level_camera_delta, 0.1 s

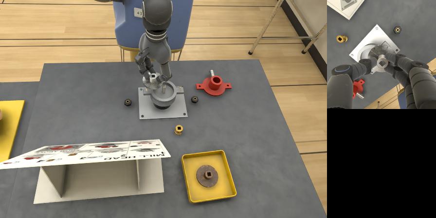R 9 594 489, 0 100 0, -74 0 67, 16, tips 0 -21 176, 15 18 177, -15 17 178. Base. Camera 763, 6 86 51, 100 -7 0

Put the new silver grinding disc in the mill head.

R533501495500501499485t500513495i500491497m500491497 B500500500
